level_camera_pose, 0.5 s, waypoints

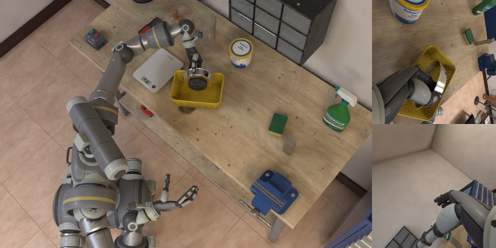R -147 1227 382, 45 -16 88, 87 -14 -47, 81, tips 13 -10 103, 18 89 104, 3 90 105, -11 90 102, -24 88 86. L -120 1520 992, -16 19 -97, -46 -88 -9, 0, tips 14 -32 104, 19 -43 105, 6 -41 102, -10 -38 101, -22 -40 91. Camera 1685, -10 90 43, 99 11 0
R463807346545484588587486453081t500500500i500500500m500500500r500500500l500500500 L470880498484519403454412491000t500500500i500500500m500500500r500500500l500500500

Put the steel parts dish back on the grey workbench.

R463807345 L470880499484513402455411496000t497471484i497518490m499507495r501503499l500500501
